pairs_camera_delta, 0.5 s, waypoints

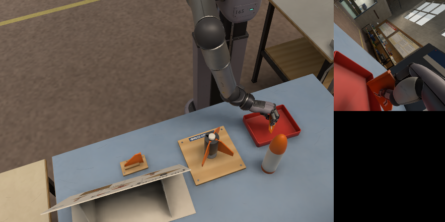R 401 32 1103, 52 68 52, 78 -12 -62, 0, tips 14 32 104, 18 43 106, 4 41 105, -11 38 102. Base. Camera 1780, -8 -59 -80

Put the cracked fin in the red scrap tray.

position x=+3 y=+29 z=+37 thumb thumb_x=+2 thumb_y=+30 thumb_z=-16 index index_x=-2 index_y=-21 index_z=-11 middle middle_x=+0 middle_y=-4 middle_z=-2 ring ring_x=+1 ring_y=-5 ring_z=-3 | base forward=+0 left=+0 turn_left=+0.0
